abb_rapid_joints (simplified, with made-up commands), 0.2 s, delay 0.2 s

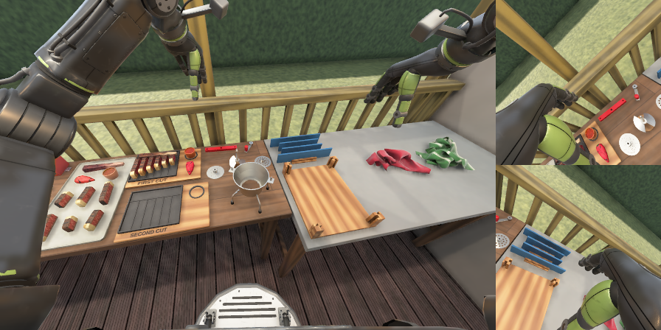R joints 96 64 -57 102 -102 97 -147, 481 -340 358, 0 0 -100, 100 0 0, 96, tips 15 -12 123, 21 106 124, 4 106 125, -13 107 122, -28 104 102. L joints 101 25 -64 77 64 -98 45, 590 127 373, 0 0 -100, -100 0 0, 96, tips 15 12 123, 21 -106 124, 4 -106 125, -13 -107 122, -28 -104 102. Torso joints 284. Base. Camera 102 -1 560, 69 -1 -72, -2 -100 0
T_ROB_R: MoveAbsJ [95.8,64.3,-56.9,101.8,-101.8,96.9,-147.0], v10, fine, tool0;
T_ROB_R: g_MoveTo 96.0;
T_ROB_R: Set_thumb [14.9,-12.0,123.1];
T_ROB_R: Set_index [21.1,105.6,124.2];
T_ROB_R: Set_middle [3.9,106.3,125.3];
T_ROB_R: Set_ring [-12.6,106.7,121.6];
T_ROB_R: Set_little [-28.2,104.3,102.2];
T_ROB_L: MoveAbsJ [101.1,24.7,-64.1,76.9,63.8,-97.8,45.2], v10, fine, tool0;
T_ROB_L: g_MoveTo 96.0;
T_ROB_L: Set_thumb [15.1,12.0,123.1];
T_ROB_L: Set_index [21.1,-105.6,124.2];
T_ROB_L: Set_middle [4.0,-106.2,125.3];
T_ROB_L: Set_ring [-12.5,-106.9,121.5];
T_ROB_L: Set_little [-28.1,-104.4,102.2];
Set_torso [284.4];
Set_base [0.0,0.0,0.0];

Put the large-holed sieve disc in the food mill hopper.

T_ROB_R: MoveAbsJ [95.8,64.5,-56.8,102.0,-101.7,97.0,-147.0], v40, fine, tool0;
T_ROB_L: MoveAbsJ [101.1,24.7,-64.1,77.3,63.8,-97.9,45.4], v150, fine, tool0;
Set_base [46.3,80.5,-9.7];
